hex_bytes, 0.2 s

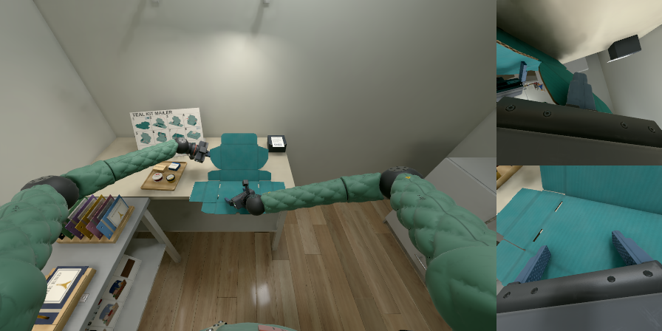R -66 724 562, -48 55 68, 82 0 57, 102. L -174 631 760, 89 45 9, 16 -48 86, 0. Base. Head 0 42. Camera 1542, 0 68 74, 100 0 0

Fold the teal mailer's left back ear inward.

8008008008008008001338BB7D56DB8488388AAFFF800800800800800
